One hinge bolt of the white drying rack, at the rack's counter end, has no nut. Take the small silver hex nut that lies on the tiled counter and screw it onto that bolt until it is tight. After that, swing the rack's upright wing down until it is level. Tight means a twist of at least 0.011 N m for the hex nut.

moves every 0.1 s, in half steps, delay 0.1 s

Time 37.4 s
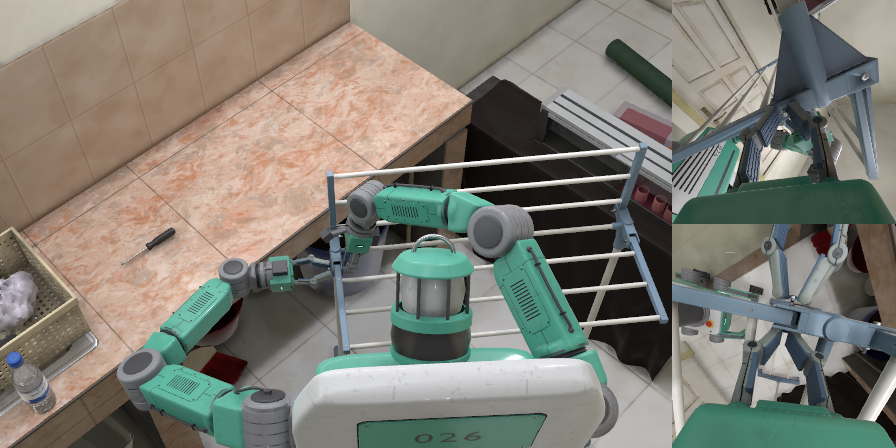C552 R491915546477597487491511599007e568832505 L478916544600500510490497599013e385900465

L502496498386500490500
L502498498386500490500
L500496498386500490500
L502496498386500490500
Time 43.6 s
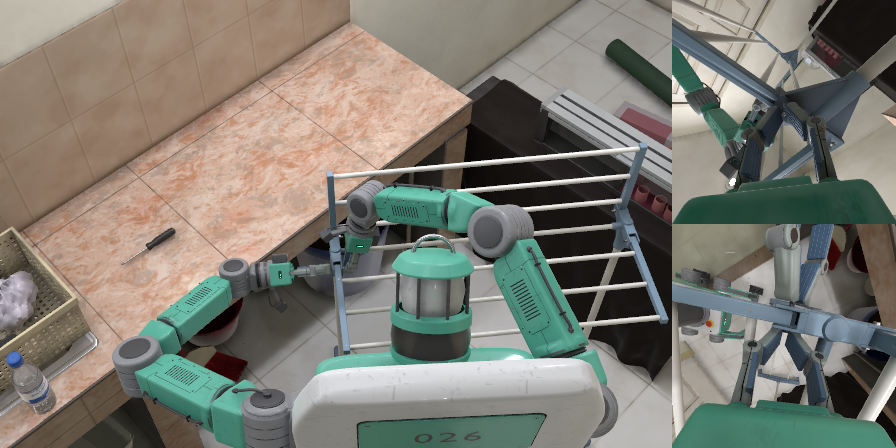C552 R491915546477597488491511599007e568832505 L478916544600500509493571570008e384894468

L503498496614500510500
L503498496614500510500
L502496498614500512500e512536490
L502496498614500512500
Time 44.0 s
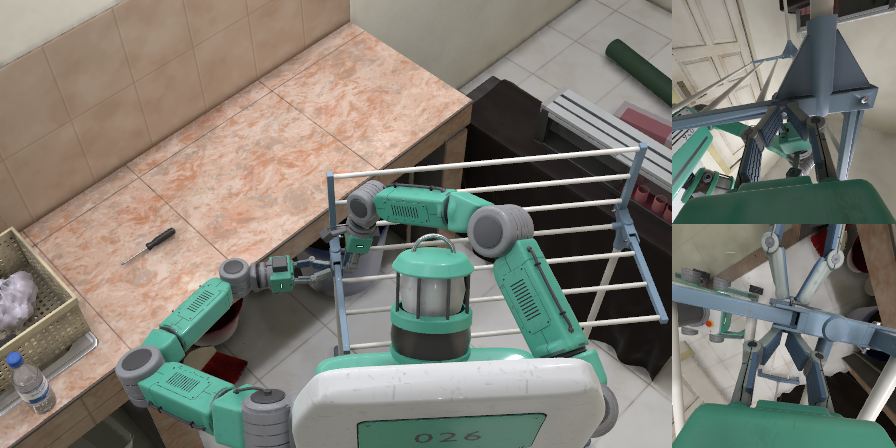C552 R491915546477597488491511599007e568832505 L478916544600500510490496599008e385900465

L502496498612500510500
L502496498596500509500
L502496498574500506505
L502496498542500504500
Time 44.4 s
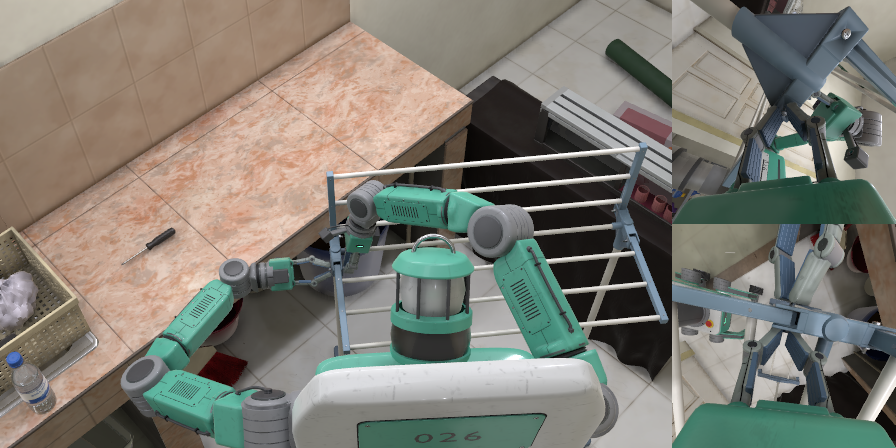C552 R491915546477597488491511599007e568832505 L478916544600500510494427568008e387906463

L502496498516500501500
hold
L502496498494500499500
L502496498472500497500
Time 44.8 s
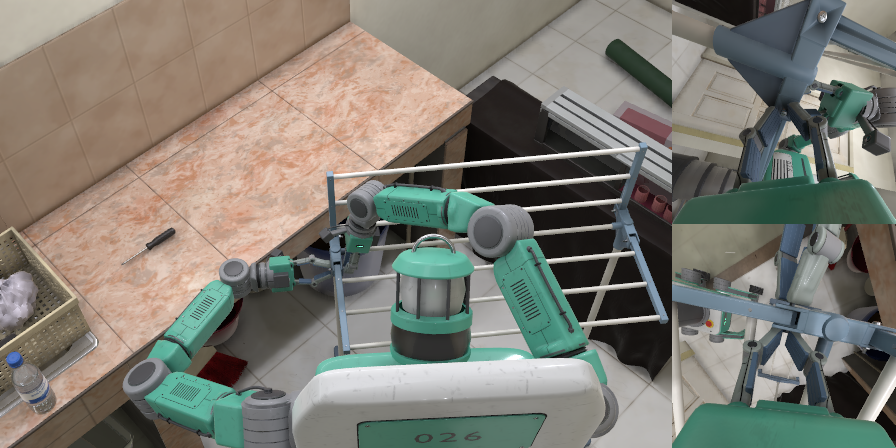C552 R491915546477597488491511599007e568832505 L478916544600500510495415553013e388908462

L500496498444500495500e497490505
L500498498416500494500
L503498496398500490500
L502496498390500490500
